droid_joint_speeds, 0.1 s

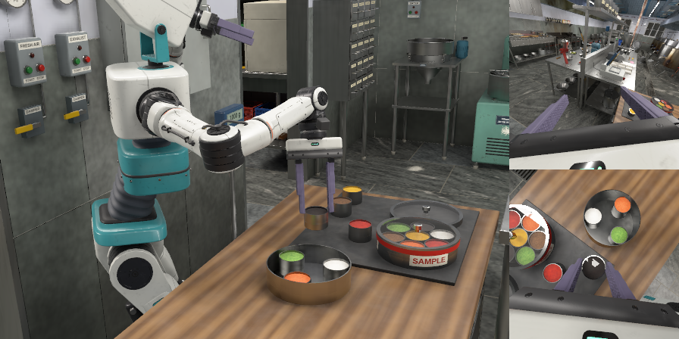R joints 73 78 -64 112 -103 113 134, 370 -471 115, -7 -30 -95, -97 24 -1, 56. L joints 82 65 -15 134 -94 91 58, 415 231 454, 87 -34 -35, -26 -93 27, 128. Torso joints 347. Base. Camera -122 -1672 637, 26 91 -31, 96 -28 -3

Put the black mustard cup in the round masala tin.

[-0.07, 0.41, 0.07, -0.40, 0.02, -0.08, -0.07, 0.64, -0.01, 0.01, 0.01, 0.00, 0.00, -0.01, -0.01, 0.00, 0.000, 0.000, 0.000, 0.00]
